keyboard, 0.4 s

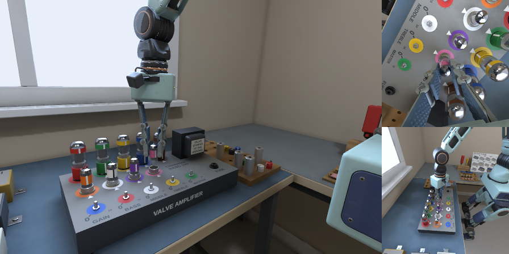R -86 175 467, -1 100 -1, -100 0 1, 19. Base. Camera 297, 1 24 97, 100 -5 0

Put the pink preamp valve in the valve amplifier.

> d1 f15 x11
